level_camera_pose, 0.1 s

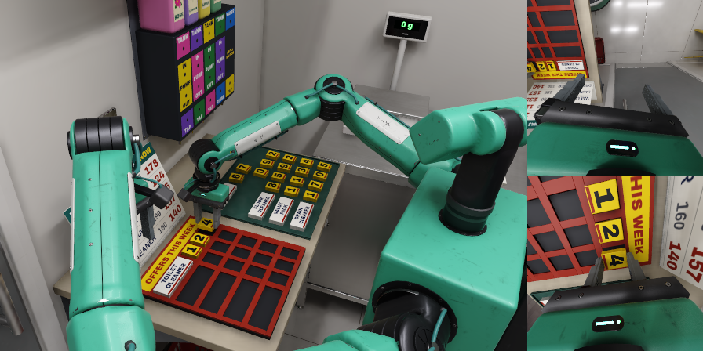R -116 780 926, 0 100 0, -94 0 34, 43. L -210 519 529, 0 100 0, -52 0 -85, 110. Camera 1730, 3 56 83, 100 -5 0
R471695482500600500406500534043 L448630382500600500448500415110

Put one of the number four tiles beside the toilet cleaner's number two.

R471696482500600500406500534033
